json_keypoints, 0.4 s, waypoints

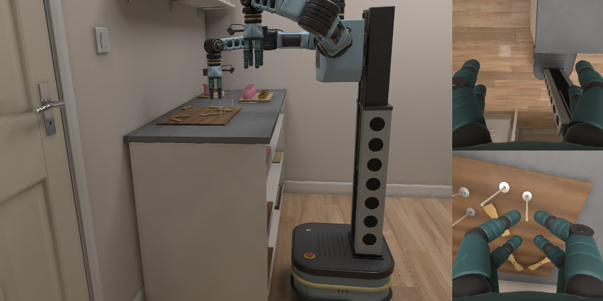R 570 -62 936, -1 0 -100, -17 99 0, 15, tips 19 -16 131, 19 16 131, -19 16 131, -19 -16 131. L 350 291 1094, 0 0 -100, 0 -100 0, 112, tips 19 66 131, 19 -66 131, -19 -66 131, -19 66 131. Base. Camera 184 1672 1171, 19 -94 -27, -98 -19 -4
{"right": {"points": [570.2, -61.8, 1055.6, 572.5, -79.1, 935.6, 566.6, -44.5, 935.7], "thumb": [19.0, -15.7, 131.1], "index": [18.6, 15.6, 130.8], "middle": [-18.6, 16.0, 131.1], "ring": [-18.6, -15.5, 130.8]}, "left": {"points": [349.8, 291.4, 1214.4, 349.6, 225.3, 1094.5, 349.5, 357.0, 1094.3], "thumb": [18.6, 66.1, 131.0], "index": [18.6, -66.1, 131.0], "middle": [-18.6, -66.1, 131.0], "ring": [-18.6, 66.1, 131.0]}, "base": [0.0, 0.0, 0.000]}

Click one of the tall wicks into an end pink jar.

{"right": {"points": [569.7, -62.2, 1056.0, 571.3, -75.2, 936.0, 566.9, -49.2, 936.1], "thumb": [19.0, -10.7, 131.1], "index": [18.6, 11.6, 130.9], "middle": [-18.6, 11.0, 131.1], "ring": [-18.6, -11.5, 130.8]}, "left": {"points": [349.6, 291.0, 1214.5, 349.4, 225.1, 1094.5, 349.4, 356.8, 1094.5]}, "base": [0.1, 0.0, 0.000]}
